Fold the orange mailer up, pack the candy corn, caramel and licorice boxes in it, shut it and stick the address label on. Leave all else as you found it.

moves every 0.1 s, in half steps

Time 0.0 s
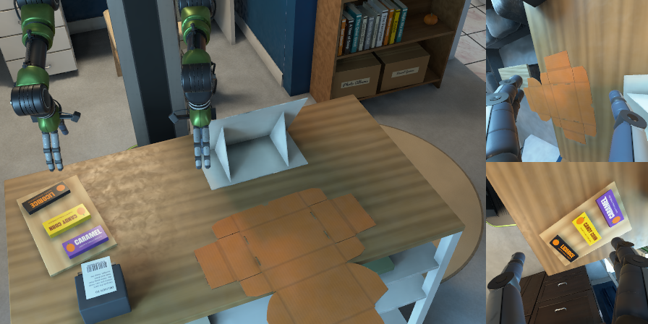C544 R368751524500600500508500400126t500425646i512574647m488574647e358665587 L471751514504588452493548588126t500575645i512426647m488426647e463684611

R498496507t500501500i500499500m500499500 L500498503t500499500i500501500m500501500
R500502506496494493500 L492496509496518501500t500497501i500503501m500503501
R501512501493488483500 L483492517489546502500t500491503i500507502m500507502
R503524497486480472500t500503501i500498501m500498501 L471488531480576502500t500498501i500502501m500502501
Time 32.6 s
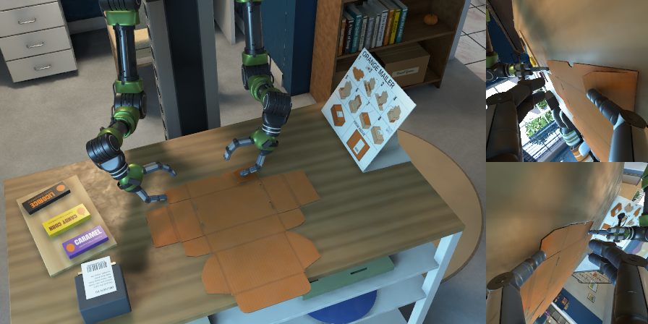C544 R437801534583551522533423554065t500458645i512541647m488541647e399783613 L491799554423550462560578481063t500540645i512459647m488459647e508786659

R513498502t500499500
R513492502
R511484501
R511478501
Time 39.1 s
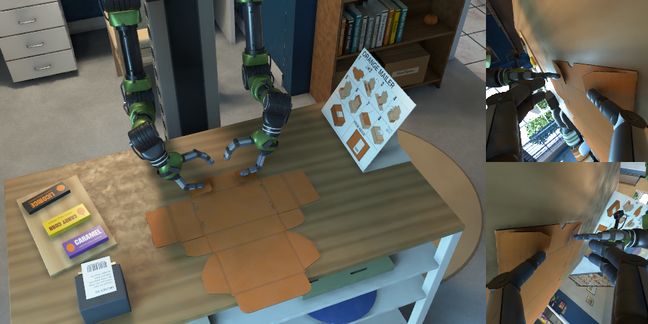C544 R466799544583550523532422554062t500461645i512541647m488541647e406785619 L491799554422550462560578481063t500540645i512459647m488459647e508786659

R503528500
Rt500495501
Rt500492502
R504516504t500488502
Rt500486502
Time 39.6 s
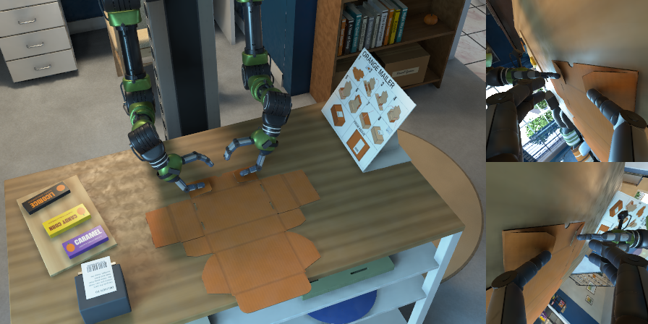C544 R465800544583551522532423555056t500467645i512541647m488541647e406785620 L491799554423550461560578481063t500540645i512459647m488459647e508786659

Rt500484502
Rt500482501
Rt500480501
Rt500479501
Rt500477501
Rt500476500
Rt500474500
Rt500473500
Rt500472499
Rt500471499
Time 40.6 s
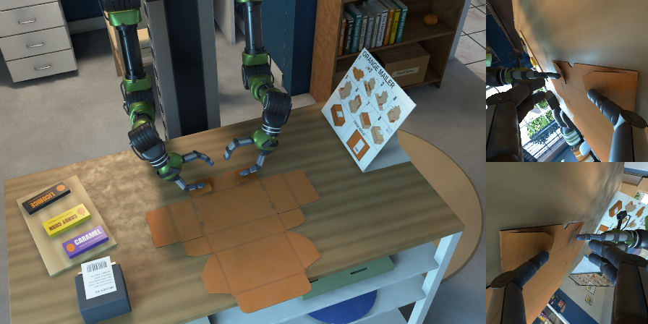C544 R465799544583551522532423556059t500464645i512541647m488541647e406785620 L491799554422550461560578480064t500540645i512459647m488459647e508786659

Rt500470498
Rt500469498
Rt500468498
R503508500t500467497 L501510499
R499482499t500466497 L504484499
R486456493t500466497 L515458502
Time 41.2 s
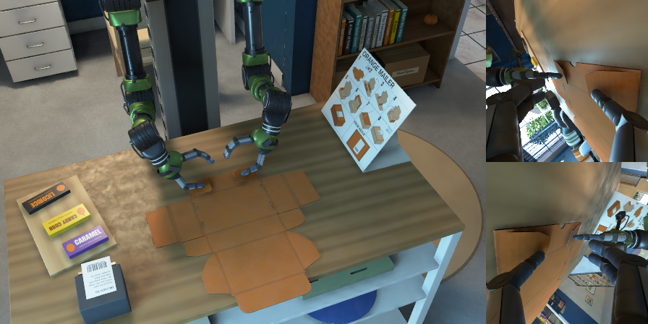C544 R465797544583550522532423555071t500453646i512541647m488541647e406785620 L491797555422550462560578481074t500551645i512459647m488459647e508786658

R468436485t500471496 L533438511
R445434477t500483496 L554434519t500516497
R420440472t500498499 L579440532t500497501
R408452472t500518503 L587452541t500476504
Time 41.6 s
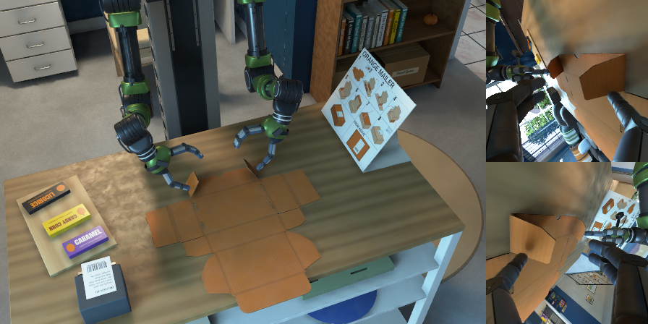C544 R456787540583550523532422554091t500432643i512541647m488541647e405784614 L501787557422550462559578482091t500568642i512459647m488459647e511785655

R417462475t500525503 L580464536t500473504
R450478467500502500500t500521502 L569478511500498500500t500479502
R500500446500508500500t500512501 L564500470500492500500
R544518423500516500500t500505500 L565518432500484500500
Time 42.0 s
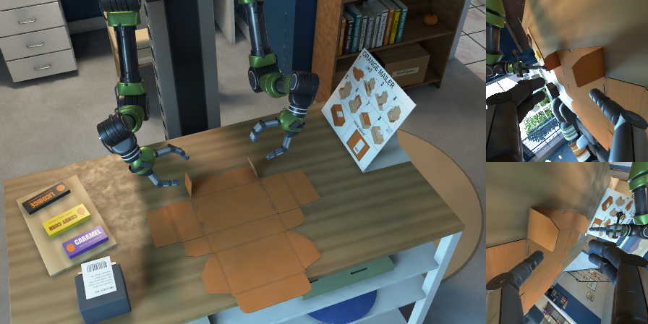C544 R449784533584550521533422553067t500457646i512541647m488541647e402781608 L513784557423550460560579483067t500543646i512459647m488459647e516784653

R574532405500520500500 L570532404500480500500
R586536395500524500500 L578538391500476500500
R590538391500526500500 L581538386500474500500
R592538389499528501500 L579538384499474499500
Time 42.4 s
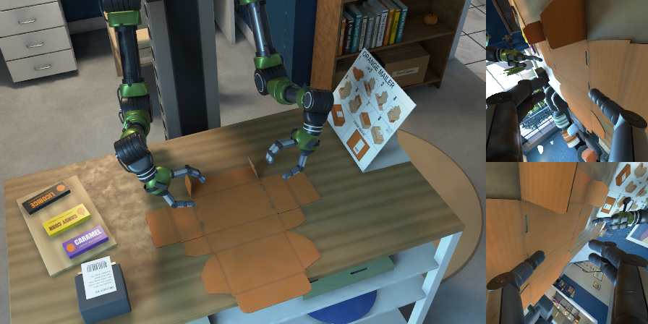C544 R463790514586550510540421547066t500458645i512541647m488541647e407777599 L526790539428550451561579491066t500543646i512459647m488459647e521779643

R592538389499528501500 L579538384499474499500
R589536395499526501500 L576538390499474499500
R581532404499524501500 L568534402499476499500
R563524426497518500500 L553526424500480497500
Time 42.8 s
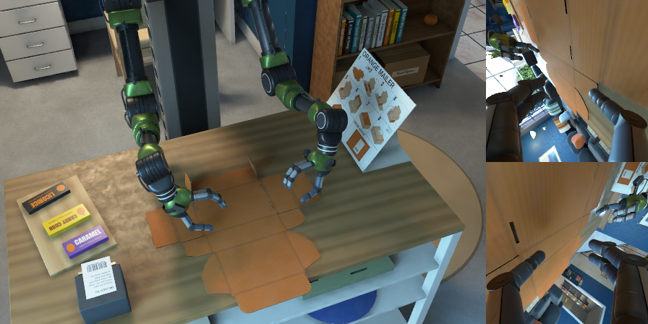C544 R478796496586550499546421541066t500458645i512541647m488541647e414769589 L539796520435549442561579499066t500543646i512459647m488459647e527770632

R537514457497512500500 L531514457
L513504481
hold
hold
